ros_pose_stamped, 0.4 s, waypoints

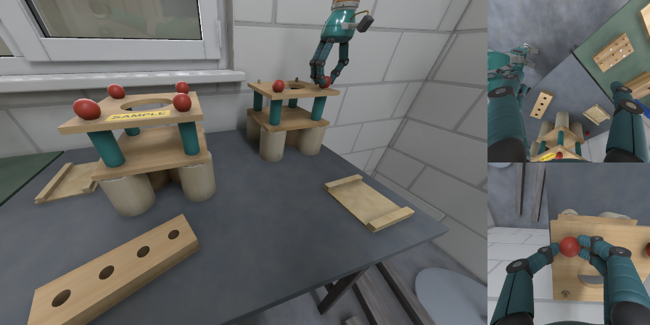R 395 -599 239, 0 0 -100, 34 94 0, 25, tips 0 -21 145, 12 20 146, -12 21 146. L 429 332 294, 0 0 -100, 94 34 0, 126, tips 0 75 146, 12 -74 147, -12 -74 147. Base. Head -43 34. Camera 173 -60 306, 60 -56 -57, -68 -73 0
right_pose: {position: {x: 0.3955, y: -0.5992, z: 0.2393}, orientation: {x: -0.174, y: -0.985, z: 0.001, w: 0.001}}
right_gripper: {position: 0.0250}
right_thumb: {thumb_x: 0.0000, thumb_y: -0.0213, thumb_z: 0.1450}
right_index: {index_x: 0.0115, index_y: 0.0204, index_z: 0.1461}
right_middle: {middle_x: -0.0115, middle_y: 0.0210, middle_z: 0.1463}
left_pose: {position: {x: 0.4287, y: 0.3318, z: 0.2936}, orientation: {x: 0.573, y: 0.820, z: 0.000, w: 0.001}}
left_gripper: {position: 0.1261}
left_thumb: {thumb_x: 0.0000, thumb_y: 0.0749, thumb_z: 0.1455}
left_index: {index_x: 0.0115, index_y: -0.0743, index_z: 0.1468}
left_middle: {middle_x: -0.0115, middle_y: -0.0742, middle_z: 0.1469}
base: {forward: 0.0000, left: 0.0000, turn_left: 0.000}
head: {pan: -0.751, tilt: 0.601}

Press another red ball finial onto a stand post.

right_pose: {position: {x: 0.3955, y: -0.5992, z: 0.2394}, orientation: {x: -0.174, y: -0.985, z: 0.001, w: 0.001}}
right_gripper: {position: 0.0286}
right_thumb: {thumb_x: 0.0000, thumb_y: -0.0236, thumb_z: 0.1452}
right_index: {index_x: 0.0115, index_y: 0.0228, index_z: 0.1463}
right_middle: {middle_x: -0.0115, middle_y: 0.0234, middle_z: 0.1466}
left_pose: {position: {x: 0.4286, y: 0.3318, z: 0.2938}, orientation: {x: 0.573, y: 0.820, z: -0.005, w: 0.000}}
left_thumb: {thumb_x: 0.0000, thumb_y: 0.0753, thumb_z: 0.1459}
left_index: {index_x: 0.0115, index_y: -0.0735, index_z: 0.1469}
left_middle: {middle_x: -0.0115, middle_y: -0.0741, middle_z: 0.1470}
base: {forward: 0.0003, left: -0.0001, turn_left: 0.000}
head: {pan: -0.749, tilt: 0.601}
